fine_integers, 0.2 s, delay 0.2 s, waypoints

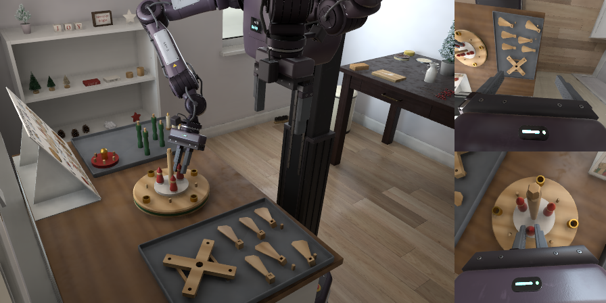R 417 -32 79, 45 26 -86, 50 -87 0, 17. L 414 399 433, 0 0 -100, 0 100 0, 110. Base. Camera 884 911 747, -49 -71 -50, -83 56 2
41694,-3153,7931,-28051,-7448,-7761,1734,41402,39907,43314,-7,-31396,23,11000,0,0,0

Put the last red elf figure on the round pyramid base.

41651,-3177,7613,-28040,-7444,-7770,3233,41391,39861,43328,-5,-31406,6,11000,73,26,0
